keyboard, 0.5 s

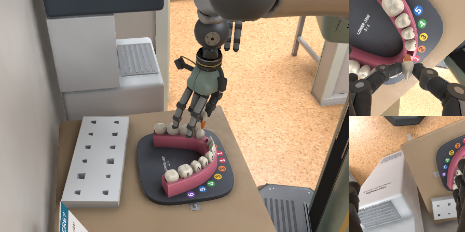R 153 519 1007, 0 100 0, -12 0 -99, 126, tips 0 -75 145, 23 74 147, 0 74 147, -23 74 147. L 84 649 808, -2 100 0, 70 1 71, 11, tips 0 16 144, 23 -78 145, 0 -13 146, -23 -78 145. Camera 790, 1 63 78, 100 -2 0

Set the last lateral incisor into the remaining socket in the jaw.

L> d10 f2 s6 e6 x11
